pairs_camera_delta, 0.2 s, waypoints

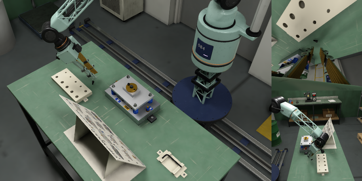R -247 -99 1595, 53 57 63, 3 -76 65, 31. Base. Camera 1198, -1 -66 -75

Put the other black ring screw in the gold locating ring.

position x=+1 y=-5 z=+3 rotation rx=-2.4 ry=+17.4 rz=+8.7 | base forward=+0 left=+0 turn_left=+0.0
